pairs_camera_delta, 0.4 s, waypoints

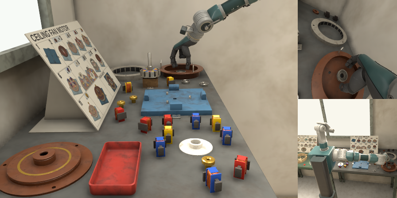R 146 -152 1249, 4 94 34, -68 -22 70, 57, tips 15 11 125, 24 83 126, 6 83 125, -10 41 66, -21 39 60. Base. Camera 332, -4 -94 -34

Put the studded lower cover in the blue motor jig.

position x=+1 y=+6 z=+2 grip=-6 thumb thumb_x=+0 thumb_y=+5 thumb_z=+0 index index_x=+0 index_y=-5 index_z=+0 middle middle_x=+0 middle_y=-5 middle_z=+0 ring ring_x=+0 ring_y=+0 ring_z=+0 little little_x=+0 little_y=+0 little_z=+0
